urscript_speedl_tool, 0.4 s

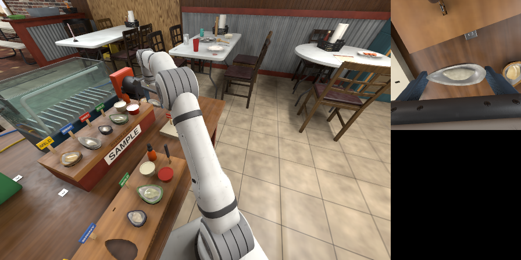R -214 433 688, 0 100 -1, -82 0 58, 101. Base. Camera 498, 0 68 74, 100 0 0

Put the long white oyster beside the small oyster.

speedl(in_tool([0.097, -0.097, -0.158, 0.01, -0.02, 0.68]), a=5)
rq_move(27)
set_base([0.000, 0.000, 0.000])
